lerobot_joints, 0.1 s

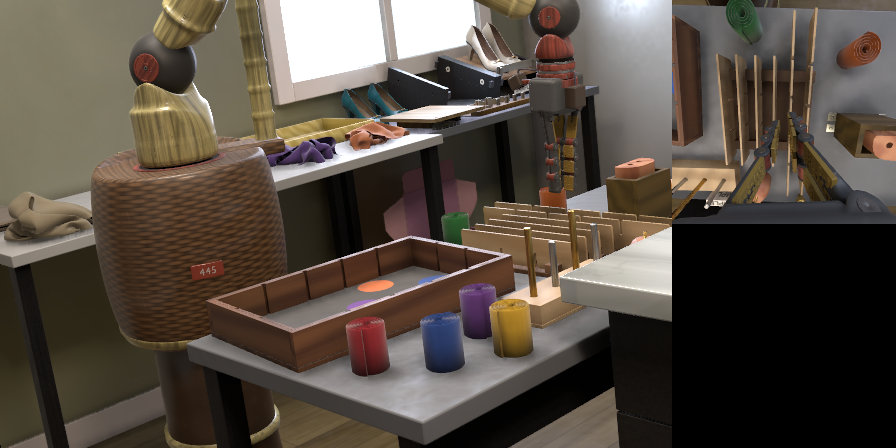R joints -52 42 31 48 1 62 23, 483 588 122, -5 -4 -100, -48 88 -1, 13. Torso joints 283. Camera 2051 -202 498, -95 24 -23, 27 95 -14
{"j1.pos": -52.0, "j2.pos": 42.3, "j3.pos": 30.8, "j4.pos": 48.3, "j5.pos": 1.3, "j6.pos": 61.8, "j7.pos": 22.7, "grip.pos": 10, "t1.pos": 283.0}

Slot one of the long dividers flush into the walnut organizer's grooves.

{"j1.pos": -52.8, "j2.pos": 42.4, "j3.pos": 31.4, "j4.pos": 48.2, "j5.pos": 0.3, "j6.pos": 58.5, "j7.pos": 27.6, "grip.pos": 10, "t1.pos": 283.0}
